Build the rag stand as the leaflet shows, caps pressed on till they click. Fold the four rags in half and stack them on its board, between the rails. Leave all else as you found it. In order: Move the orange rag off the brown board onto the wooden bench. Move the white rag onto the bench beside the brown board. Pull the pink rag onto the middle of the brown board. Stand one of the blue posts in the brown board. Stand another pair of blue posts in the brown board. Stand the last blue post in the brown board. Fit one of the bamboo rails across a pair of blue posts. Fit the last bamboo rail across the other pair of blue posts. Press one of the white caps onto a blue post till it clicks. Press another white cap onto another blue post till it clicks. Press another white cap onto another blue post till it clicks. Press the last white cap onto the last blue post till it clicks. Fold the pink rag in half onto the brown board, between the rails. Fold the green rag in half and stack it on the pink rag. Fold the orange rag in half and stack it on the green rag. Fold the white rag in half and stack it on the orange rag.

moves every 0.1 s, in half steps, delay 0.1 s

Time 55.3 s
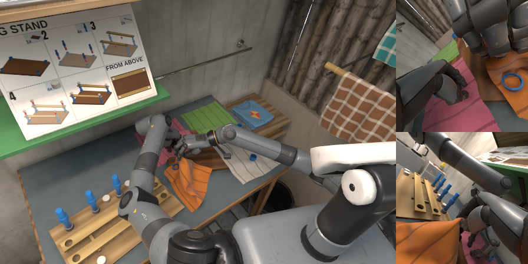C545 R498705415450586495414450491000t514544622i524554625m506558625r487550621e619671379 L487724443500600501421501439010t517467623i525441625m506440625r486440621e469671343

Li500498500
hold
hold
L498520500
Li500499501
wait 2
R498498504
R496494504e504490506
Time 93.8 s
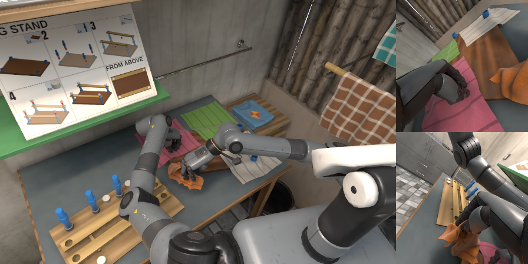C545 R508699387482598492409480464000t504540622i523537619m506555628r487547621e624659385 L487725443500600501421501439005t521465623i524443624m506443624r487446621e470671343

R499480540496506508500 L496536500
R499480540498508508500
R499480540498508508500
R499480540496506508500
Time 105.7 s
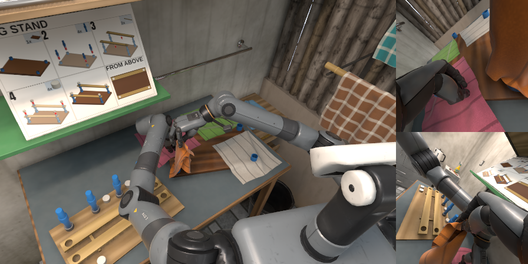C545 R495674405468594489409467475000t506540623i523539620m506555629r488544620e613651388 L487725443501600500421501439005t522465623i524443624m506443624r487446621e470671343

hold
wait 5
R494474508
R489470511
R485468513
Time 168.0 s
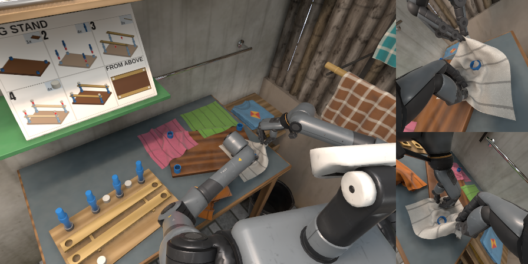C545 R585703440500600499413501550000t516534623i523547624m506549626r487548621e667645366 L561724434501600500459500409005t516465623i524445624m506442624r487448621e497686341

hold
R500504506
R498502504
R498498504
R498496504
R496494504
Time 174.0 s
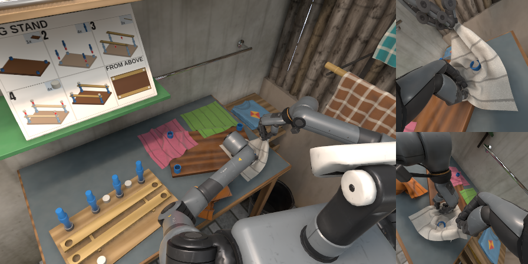C545 R583694438500600499413501550000t515539622i523545623m506550627r487548621e668640366 L561724434501600500459500409005t516466623i524445624m506442624r487448621e497686341

R500492506
R500490506
R500488504
R500486504
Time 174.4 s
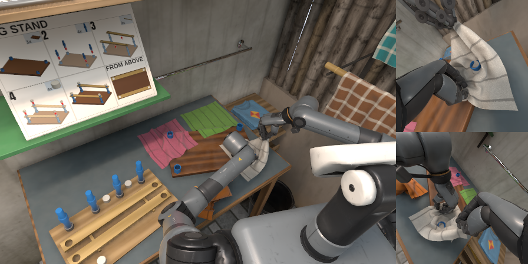C545 R583694437500600499413501550000t515539622i523545623m506550627r487548621e668640366 L561724434501600500459500409006t516466623i524445624m506442624r487448621e497686341

hold
hold
hold
hold
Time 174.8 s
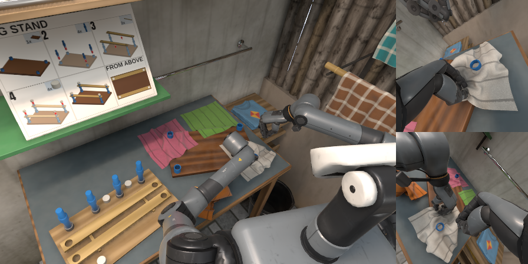C545 R583691437500600500413500550000t514540621i523545623m506547625r487548621e668639366 L561724434501600500459501409005t516465623i524445624m506442624r487448621e497686341

Ri499489493m500495495r500504500
hold
R500504508 L500504506500500500500
hold
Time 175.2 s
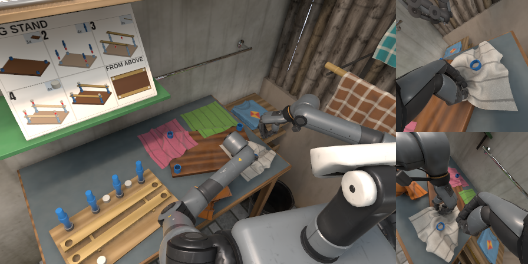C545 R583691437500600499413501550000t515542621i524548623m506549624r487551621e668639366 L561724434501600500459500409005t516465623i524445624m506442624r487448621e497686341

Rt505520491
R500500498 L498506498500500500500
hold
L500506500
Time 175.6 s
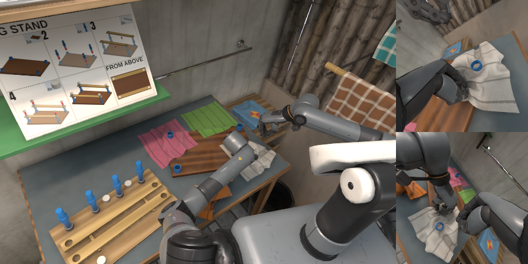C545 R583692438500600499413501550000t515542621i524548623m506550624r487552621e668639366 L561724434501600500458500409006t516465623i524443624m506442624r487448621e497686341

Rt505517493i499489495m500495497r500501500
R502504502500504500500t503497502i501508503m500512503r499513503
R504506502500508500500t498465505i503534505m500535504r497537504
R506510504500512500500t499451502i505550501m500554500r496548500
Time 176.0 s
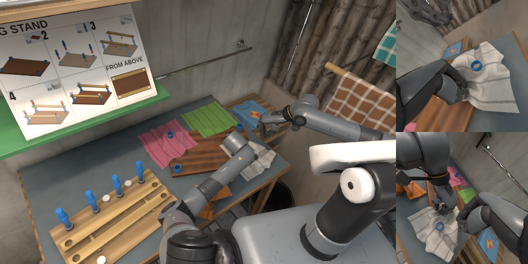C545 R583692438500600499414501551000t516540622i524553625m506556626r486560624e668639366 L561724434501600500458500409007t516466623i524444624m506442624r487448621e497686341

R506512506500514500500t501453498r497537497
R506512506502514500500i503526495
R508514504502514500500m500508498r499508497
R508514504500516500500
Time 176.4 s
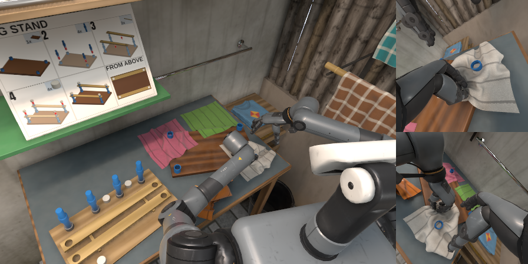C545 R585694439500600500420500560096t516489622i529602625m506605625r482604622e669639365 L561724434501600500458500409006t516466623i524444624m506442624r487448621e497686341

R508512506500516500500
R506512506500516500500r500501500
R506512506500516500500
R508514504500514500500
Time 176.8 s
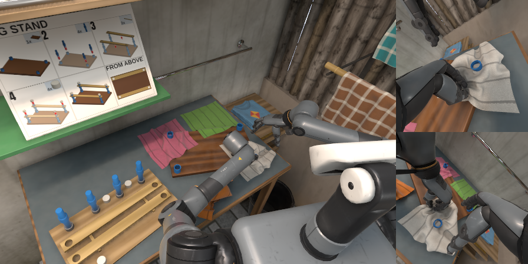C545 R586697440500600499428500569096t516487622i529605624m506607625r482607621e670641364 L561724434501600500458500409006t516466623i524444624m506442624r487448621e497686341

R508514504500514500500
R506512506500516500500
R506512506500516500500
R508514504502514500500
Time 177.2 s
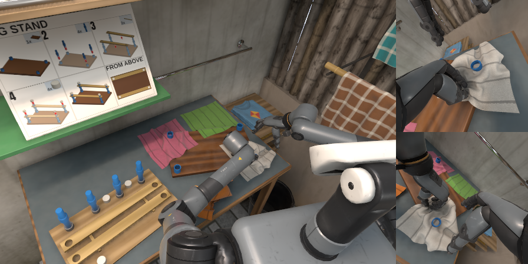C545 R588699441500600499436500577096t517487622i529605624m506607625r482607621e670642363 L561724434501600500458500409006t516466623i524444624m506442624r487448621e497686341

R508514504502514500500
R506514506500516500500
R506516506500516500500
R506518506500514500500
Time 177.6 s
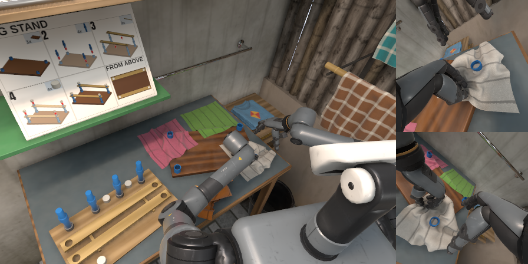C545 R589703443500600500447500585096t517487622i529605624m506607625r482607621e670645362 L561724434501600500458500409006t516466623i524444624m506442624r487448621e497686341

R508518504500514500500
R508520504500516500500
R506522504500516500500
R506526506500514500500
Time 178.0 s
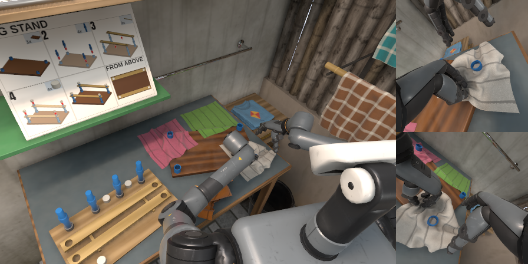C545 R591706443500600500456500590096t517487622i529605624m506607625r482607621e669648362 L561724434501600500458500409006t516466623i524444624m506442624r487448621e497686341

R506530504500514500500
R506534504500514500500
R504536504500514500500e492518501
R502540502500510500500
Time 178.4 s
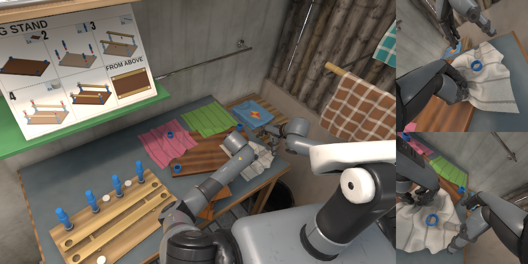C545 R592713444500600500466500594096t517487622i529605624m506607625r482607621e668652362 L561724434501600500458500409006t516466623i524444624m506442624r487448621e497686341

R500538502500506500500
R500540500500506500500
R500538502
R500536502500504500500
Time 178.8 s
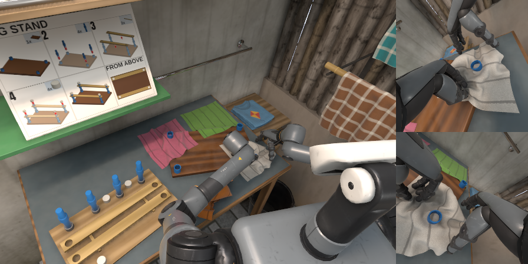C545 R592721444500600500471500596096t517487622i529605624m506607625r482607621e666657362 L561724434501600500458500409006t516466623i524444624m506442624r487448621e497686341

R500528500
R500522500500502500500
R500514502
R500508500500502500500
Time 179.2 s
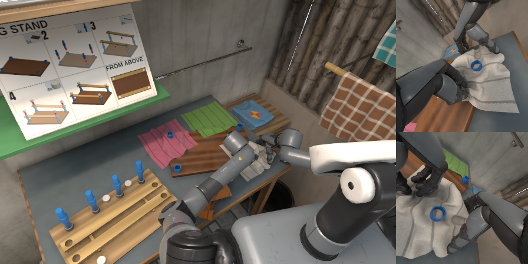C545 R592727444500600500472500596096t517487622i529605624m506607625r482607621e665661361 L561724434501600500458500409006t516466623i524444624m506442624r487448621e497686341

R500502500
hold
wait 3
R500498500
R500498498
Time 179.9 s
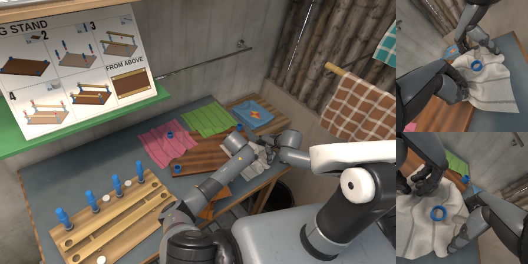C545 R592727444500600500473500596096t517487622i529605624m506607625r482607621e665661361 L561724434501600500458500409006t516466623i524444624m506442624r487448621e497686341

R500498498
hold
hold
hold
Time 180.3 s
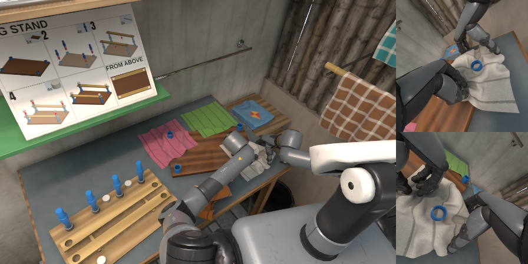C545 R592727444500600500473500596096t517487622i529605624m506607625r482607621e665661361 L561724434501600500458500409006t516466623i524444624m506442624r487448621e497686341

R500502500
R500506500
R500508500
R500506502
R500506502
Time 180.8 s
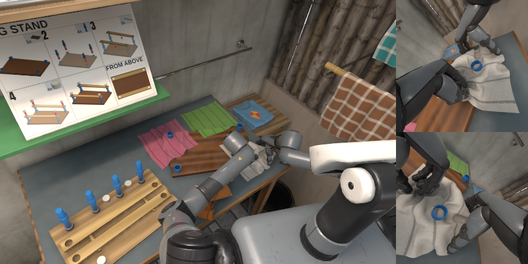C545 R592728444500600500473500596096t517487622i529605624m506607625r482607621e665661361 L561724434501600500458500409006t516466623i524444624m506442624r487448621e497686341

R500506502
R500506500
R500506500
R500506500
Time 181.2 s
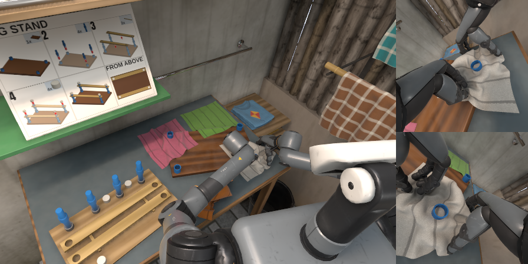C545 R592729444500600500473500596096t517487622i529605624m506607625r482607621e664662361 L561724434501600500458500409006t516466623i524444624m506442624r487448621e497686341

R500506500
R500508500
R500508500
hold
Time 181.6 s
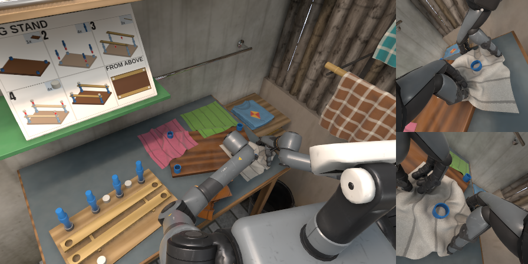C545 R592729444500600501473499596096t517487622i529605624m506607625r482607621e664662361 L561724434501600500458500409006t516466623i524444624m506442624r487448621e497686341

hold
hold
Rt501500500
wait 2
Rt500504501i500496501m500496500r500496500
Rt500509502i499495501m500495500r500495500
Rt500511502r500495500
Rt500511502i500499499m500494501r500495500
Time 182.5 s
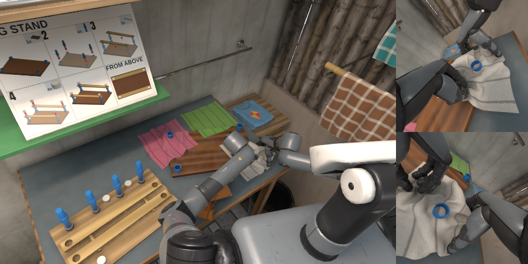C545 R592729444500600501473499596096t516488622i528599626m506607624r482603621e664662360 L561724434501600500458501409006t516466623i524443624m506442624r487448621e497686341

Rt501509501m500494500r500495500
Rt501508501i500501498m500494500r500495500
Ri500502498m500494500r500495500
R502506502t500502501m500494501r500495500
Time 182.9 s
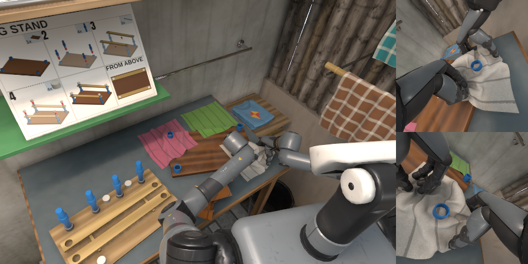C545 R592729444500600500473500596088t516495623i528597626m506602624r483597621e664662361 L561724434501600500458501409006t516465623i524443624m506442624r487448621e497686341

R502506502500500500500i500497500m500494501r500495500
Ri500495500m500494501r500495500
Rt500502500m500495500r500495500
Rt500501500i500496500m500495500r500495500
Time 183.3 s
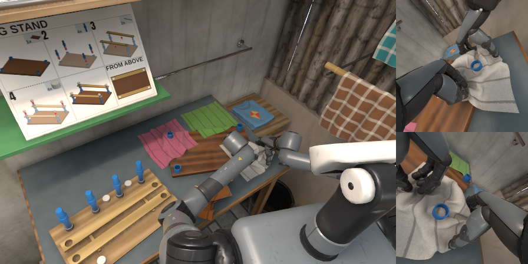C545 R592729444500600500473499596085t516494623i528594625m506598625r483591621e664662361 L561724434501600500458501409006t516465623i524443624m506442624r487448621e497686341

R502506500i500495500m500495500r500495500
Rm500495500r500495500
Ri500496500m500495500r500495500
Ri500496500m500495501r500495500
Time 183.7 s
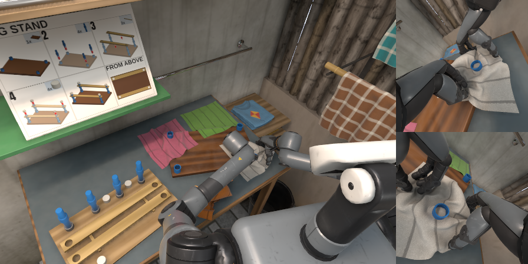C545 R592729444500600500473499596081t517494623i527588625m506595624r484585621e664662361 L561724434501600500458501409006t516466623i524443624m506442624r487448621e497686341

Ri500495500m500495501r500495500
Ri500495500m500495500r500495500
Ri500495500r500495500
R502508498i500495500m500495500r500495500
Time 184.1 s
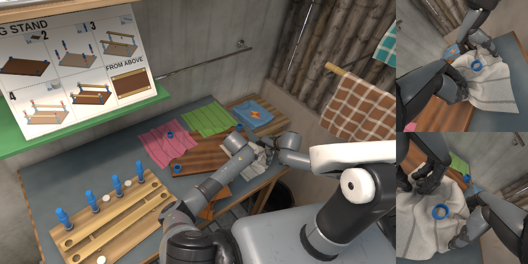C545 R592729444500600501473499596078t517494623i527583625m506593625r485579621e664662361 L561724434501600500458501409006t516466623i524443624m506442624r487448621e497686341

Ri500495500m500495500r500495500
Rm500495500r500495500
Ri500495500m500495500r500495500
R502506500m500495500r500495500
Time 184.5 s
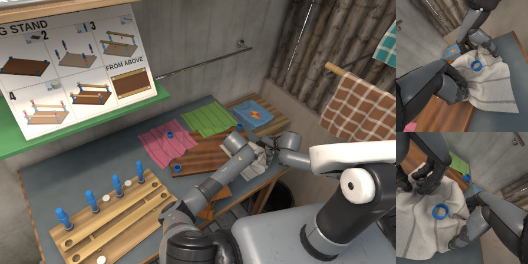C545 R592729444500600501473499596073t517494623i527580625m506587624r485572621e664662361 L561724434501600500458501409006t516466623i524443624m506442624r487448621e497686341

Ri500495500m500495500r500495500
Ri499494500m500495500r500495500
Rm500495500r500495500
Rm500495500r500495500
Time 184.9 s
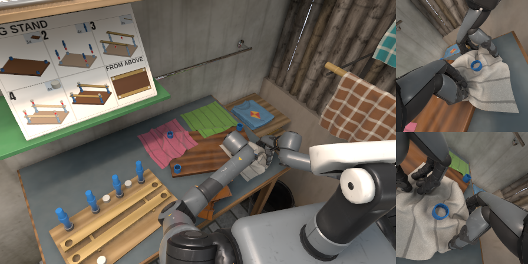C545 R592729444499600501473499596069t517494623i526578625m506581625r486566621e664662361 L561724434501600500458501409006t516466623i524443624m506442624r487448621e497686341

R502508498i499493499m500495500r500495500
Rm500495500r500495500
Rm500495500r500495500
Ri499495500m500495500r500495500
